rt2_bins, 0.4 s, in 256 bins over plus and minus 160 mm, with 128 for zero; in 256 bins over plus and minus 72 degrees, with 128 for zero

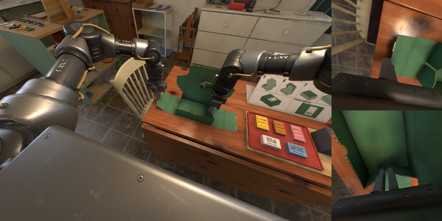R 556 -85 810, 0 -1 -100, 100 -3 0, 9. L 554 237 792, 0 -6 -100, 0 -100 6, 0. Base. Head 20 55. Camera 115 27 1318, 55 20 -81, 34 -94 0

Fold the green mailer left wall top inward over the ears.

0 128 128 128 128 128 128 233 128 121 137 115 128 128 255 128 128 128 128 128
